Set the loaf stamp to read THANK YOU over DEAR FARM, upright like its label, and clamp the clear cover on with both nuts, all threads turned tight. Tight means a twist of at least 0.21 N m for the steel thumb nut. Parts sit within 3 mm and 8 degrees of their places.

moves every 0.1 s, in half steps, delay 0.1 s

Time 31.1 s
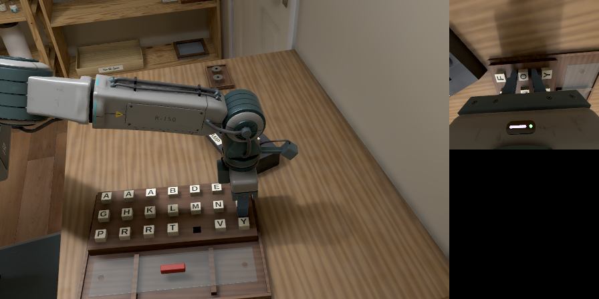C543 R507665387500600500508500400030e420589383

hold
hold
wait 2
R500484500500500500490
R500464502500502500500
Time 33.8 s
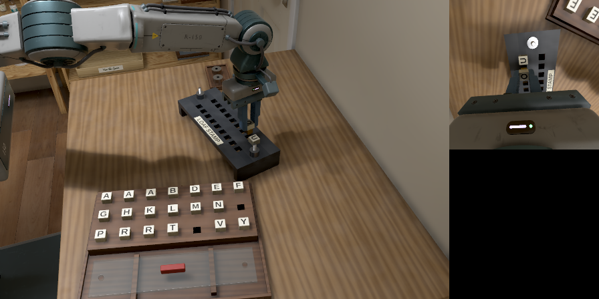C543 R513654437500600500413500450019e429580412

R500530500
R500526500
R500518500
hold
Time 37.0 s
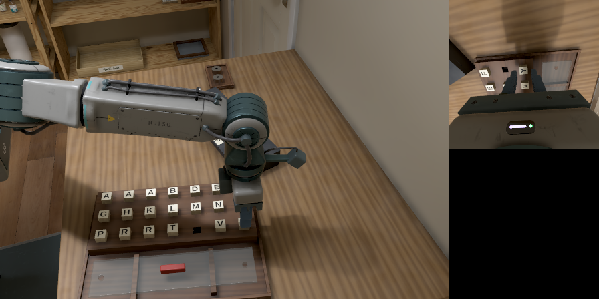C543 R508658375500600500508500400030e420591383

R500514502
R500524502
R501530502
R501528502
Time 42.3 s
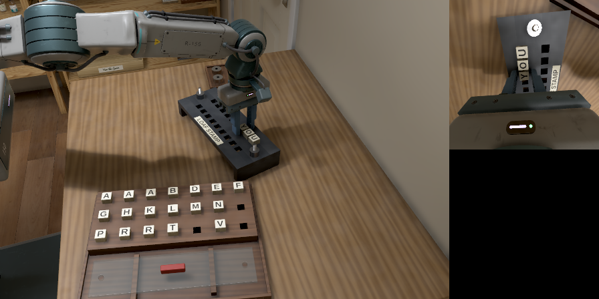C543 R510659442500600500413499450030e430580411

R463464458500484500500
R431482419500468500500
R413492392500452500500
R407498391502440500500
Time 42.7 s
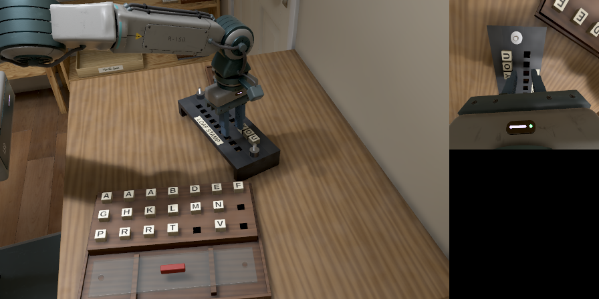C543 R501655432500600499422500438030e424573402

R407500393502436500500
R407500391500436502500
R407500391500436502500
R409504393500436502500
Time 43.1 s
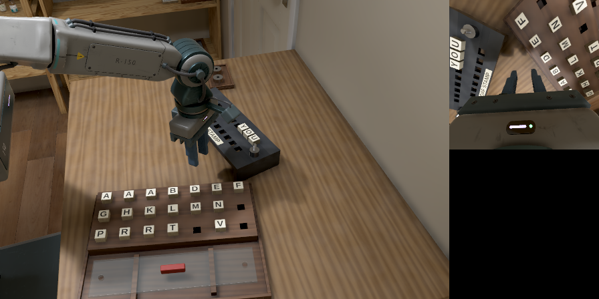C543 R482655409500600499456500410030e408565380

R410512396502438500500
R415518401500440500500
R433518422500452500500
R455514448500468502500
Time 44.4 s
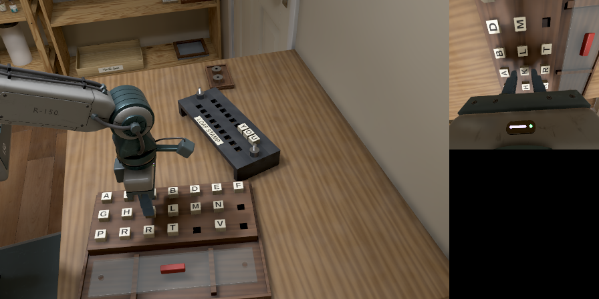C543 R461660383500600500508500400030e384565360

R500528500
R500520500
R500510500
hold
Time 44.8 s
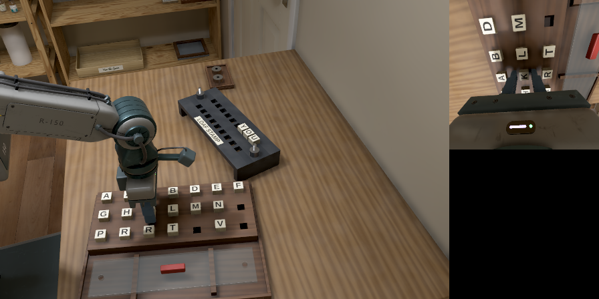C543 R461665383500600500508500400030e386568359

hold
R500500500500500500482
hold
hold
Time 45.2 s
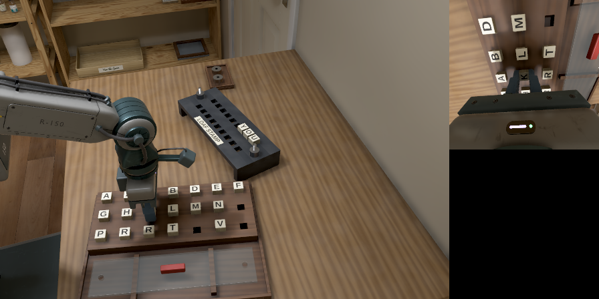C543 R461665383500600500508500400019e386568359

hold
hold
R500500500500500500490
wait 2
R500478500
R501454502500502500500
R512424519500510500500
R526414544500520500500
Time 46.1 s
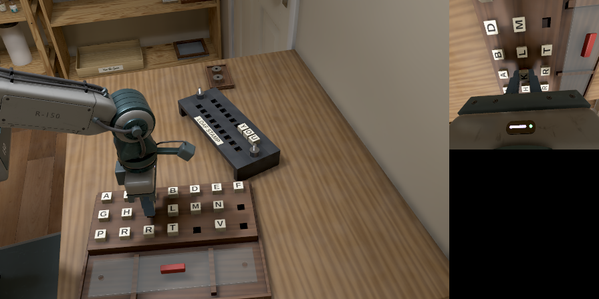C543 R461660383500600500507500400019e385566359

R549438578500534500500
R565474605500546500500
R574498619500554500500
R575502621500556500500
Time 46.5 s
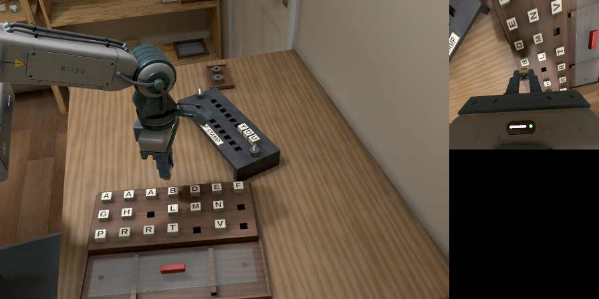C543 R474649403500600500476500403019e397559373

R573500621500556500500
R576500619500556500500
R576500619500556498500
R576500619500554498500
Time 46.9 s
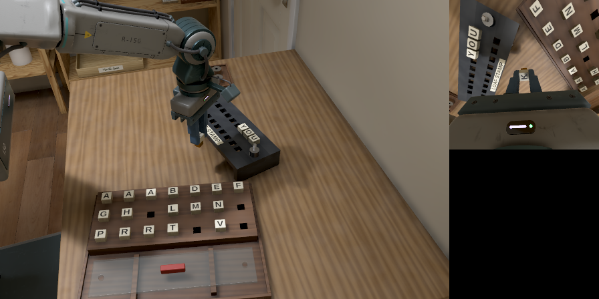C543 R489649428499600500440500420019e414563391

R574500619499554498500
R569502612498552500500
R551510585500540500500
R533514551500526498500
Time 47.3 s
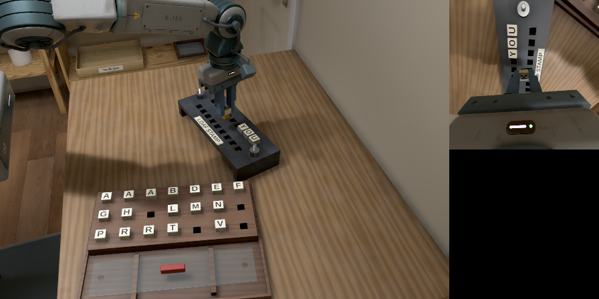C543 R501650448499600499418499443019e424568407

R514510520500514498500
hold
hold
hold
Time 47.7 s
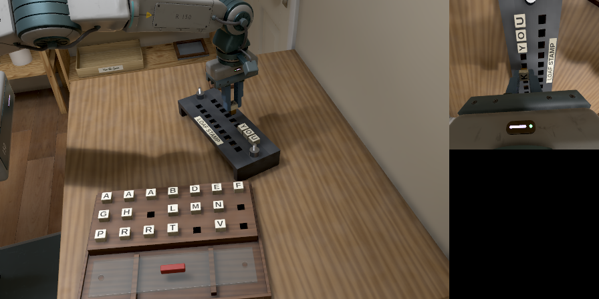C543 R504652453500600500413500450019e427572414

hold
hold
R500512498
R503522497
R503532497
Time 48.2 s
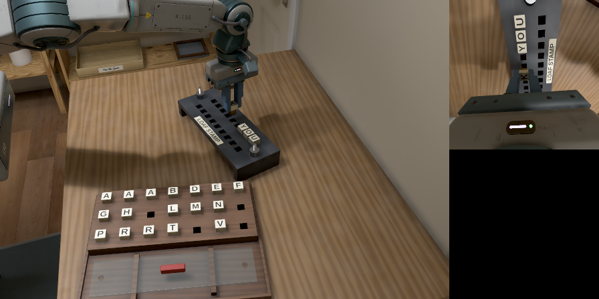C543 R504652453500600500413500450019e428572414

R500532498
R498532500
R500528500
R500516500
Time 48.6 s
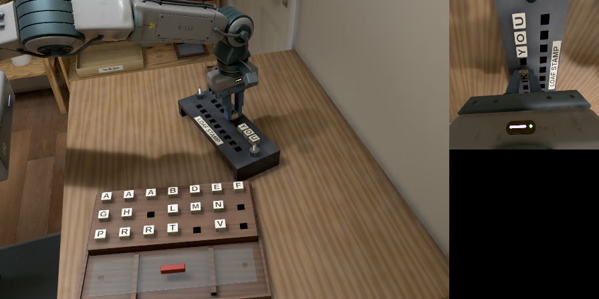C543 R504659452500600500413500450019e429576413

hold
hold
hold
hold
R500500500500500500511
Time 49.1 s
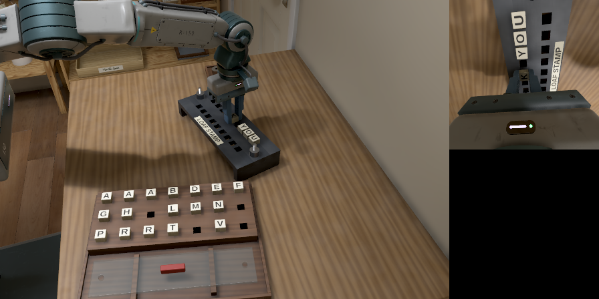C543 R504661452500600500413500450019e429577413

hold
hold
hold
R500492500
R500474500
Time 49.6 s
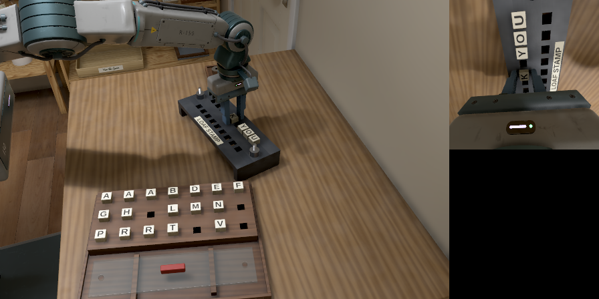C543 R504660452500600500414500450030e429577413

R496466476500492500500
R491470434500478500500
R487484394500462500500
R485494377502448500500
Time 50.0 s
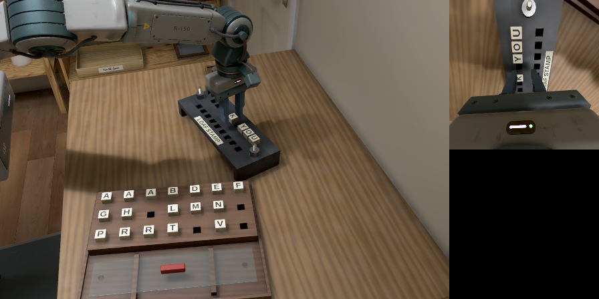C543 R503655444500600499419500442030e427574409

R482498374500438500500
R482500374500434500500
R484500372500434500500
R484504372500434500500
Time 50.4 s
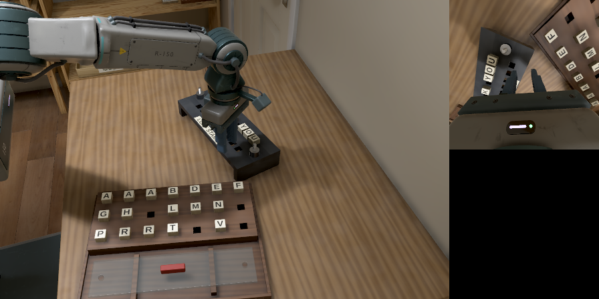C543 R500655418500600500451500413030e420573392

R483510374500434500500
R482516380500436502500
R486518400500446502500
R490514430500460500500
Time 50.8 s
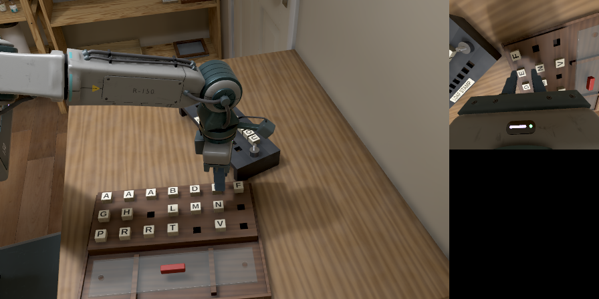C543 R496657391500600500497500400030e412579376

R495508460498476500500
R498504483
hold
hold
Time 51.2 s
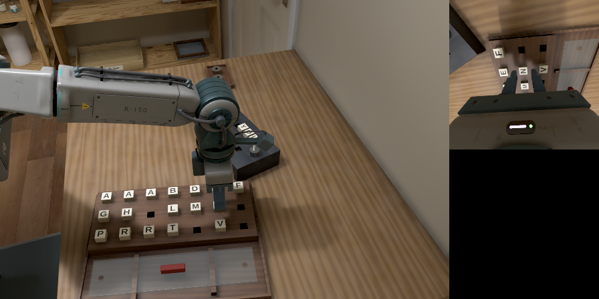C543 R495659386500600500508500400030e410580374

hold
R500506500
R500512502
R500524502
R498530501
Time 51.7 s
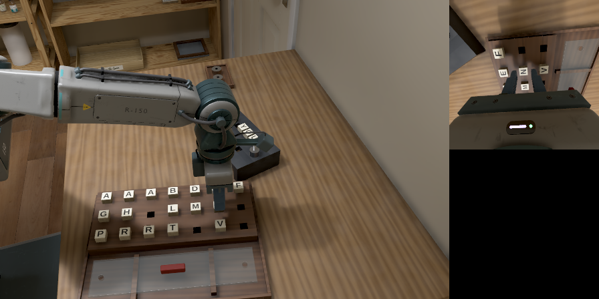C543 R495660386500600499508499400030e411581374

R498530501
R500520502
hold
R500502500
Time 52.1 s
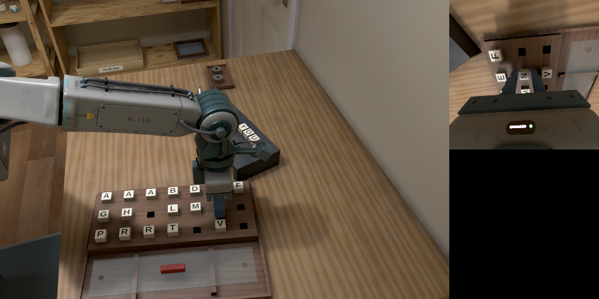C543 R495665386500600499508499400030e411583374

R500500500500500500482
hold
hold
hold
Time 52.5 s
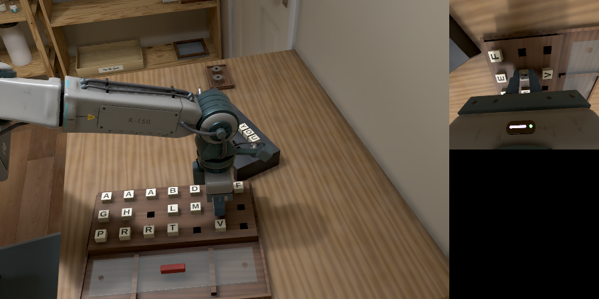C543 R495665386500600499508499400019e411583374

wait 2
R500482500500500500490
R500460502
R501428513500508500500
R502414533500516500500
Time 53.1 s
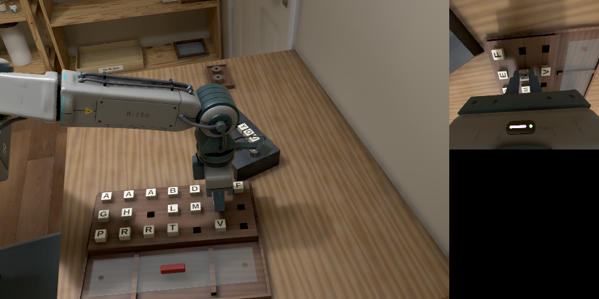C543 R495660386500600499507499400019e411581374

R507434572500532500500
R509470607500546500500
R510496628500556500500
R509498630500558500500
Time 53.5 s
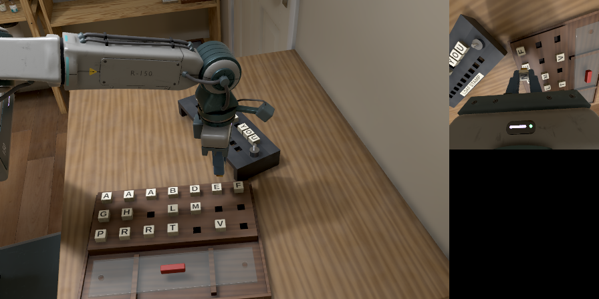C543 R497650406500600499477499403019e414572383

R510500628502558500500
R512500628502558500500
R512502628500558500500
R510500628500556498500
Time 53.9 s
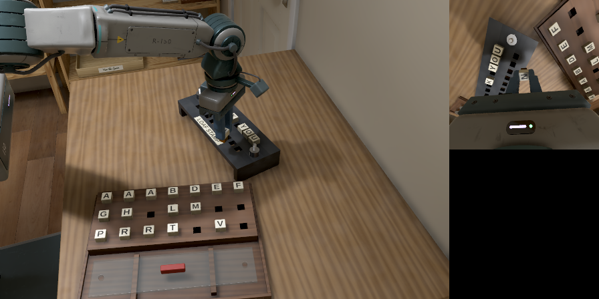C543 R499650429499600500445500417019e419570393

R510500626500554498500
R511500616500552500500
R508508586500540500500
R504514550500528500500
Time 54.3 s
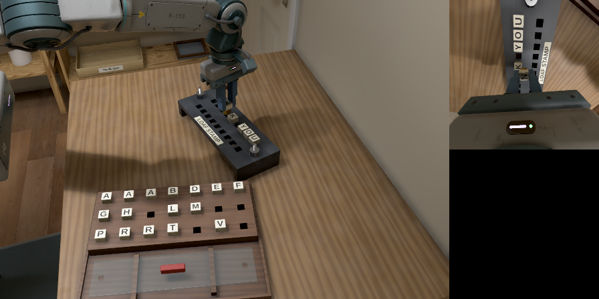C543 R501650455500600500417499445019e426571412

R502510519
hold
hold
hold
R499500498500502500500
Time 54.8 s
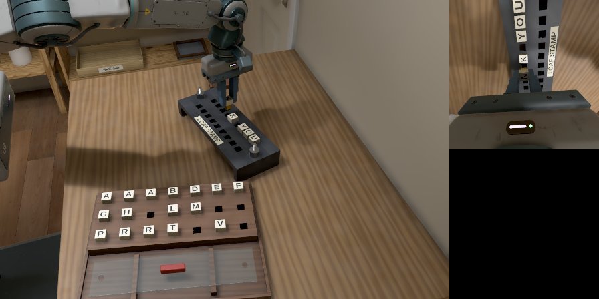C543 R501652458500600500414500450019e427571414

hold
R500506500
R500516500
R500528500
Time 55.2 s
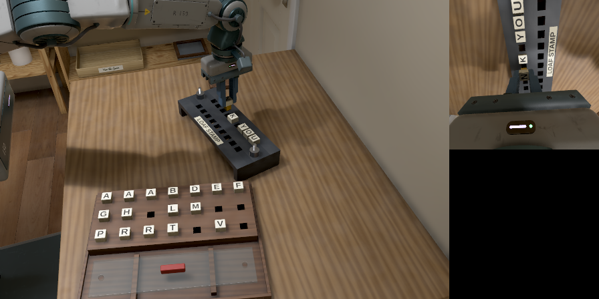C543 R501652457500600500413500450019e427571414

R500532498
R500532498
R500530500
R498522500
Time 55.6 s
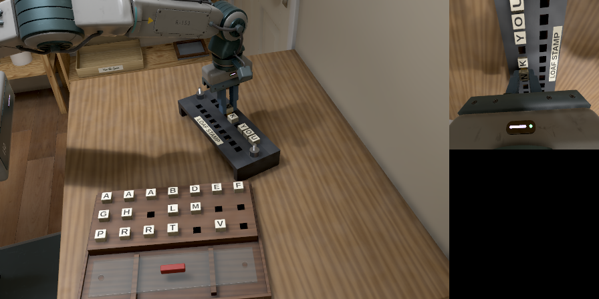C543 R501659457500600500413500450019e429575414

R500510500
hold
R500500500
hold
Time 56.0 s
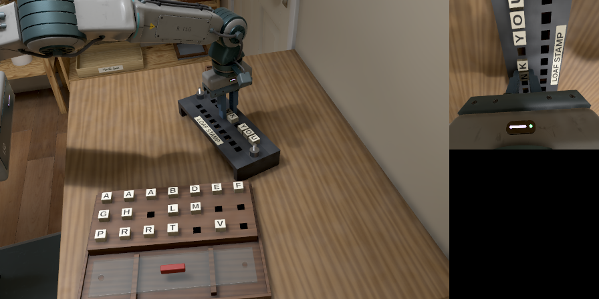C543 R501661457500600500413500450019e429576414

R500500500500500500511
hold
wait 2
R500496500
R498480500
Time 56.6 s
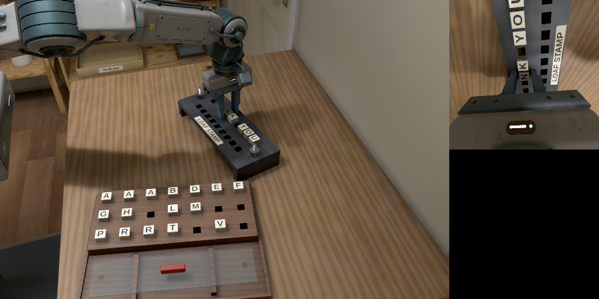C543 R501661457500600500413500450030e429576414

R492462492500498500500
R460464461500488500500
R425480426500474500500
R404492404500460500500
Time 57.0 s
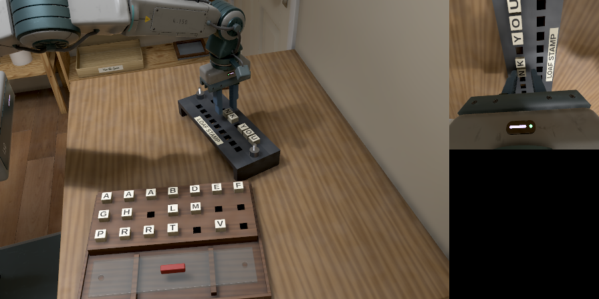C543 R496655453500600500416500446030e423568405

R399498401500452500500
R398500403500446500500
R397500401501446502500
R397498399501446502500
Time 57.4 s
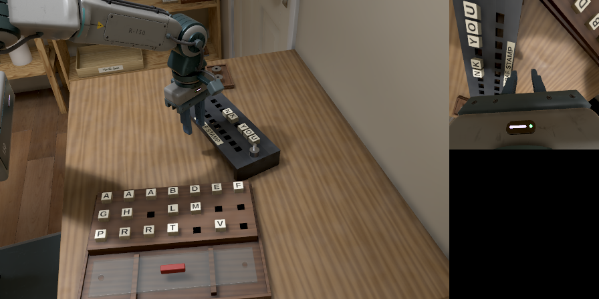C543 R476655432501600499439500421030e407558385

R399500401500446502500
R399502401500446500500
R398508403500446502500
R402514404500446502500
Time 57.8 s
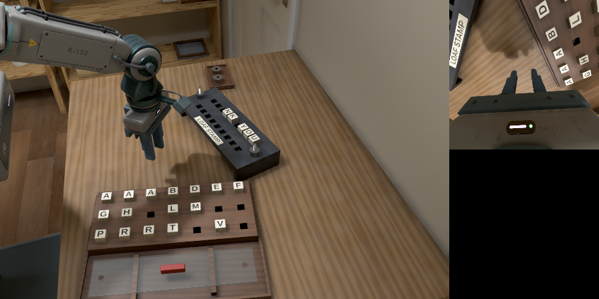C543 R456655412501600500473500404030e387554369

R409520410500450502500
R428518431500460500500
R450512453500474500500
R477506478500486502500
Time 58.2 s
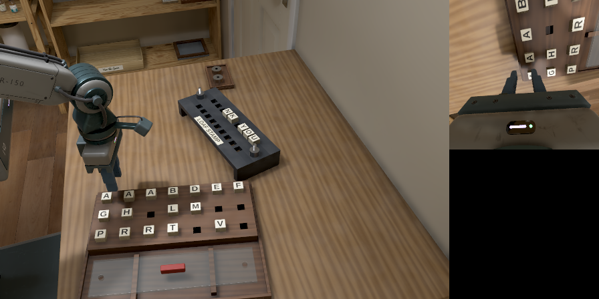C543 R440658396500600500502500400030e373554361

R492502492
hold
hold
R500512498
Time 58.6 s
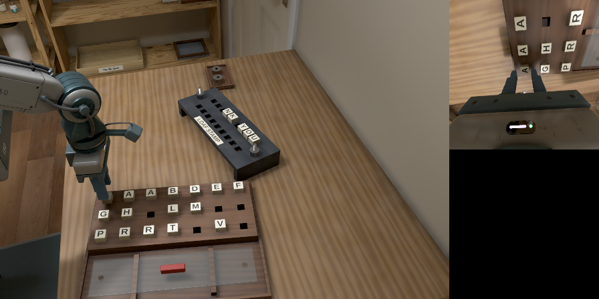C543 R437659393500600500508500400030e370554359

R501526496
R502534499
R500530500
R500518502
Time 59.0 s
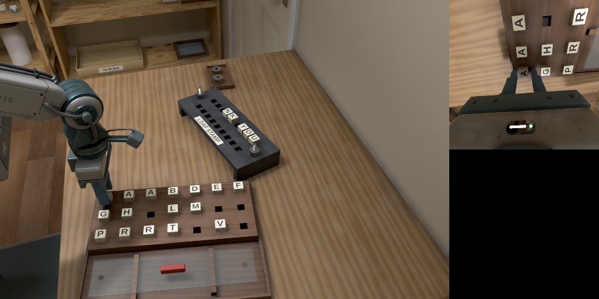C543 R437664393499600500508500400030e373557358

R500508500
hold
R500500500500500498482
hold
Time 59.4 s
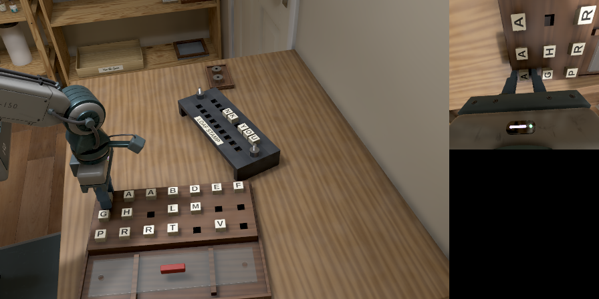C543 R437666393500600500508500400030e373558358

R500498500500500500500
hold
hold
hold
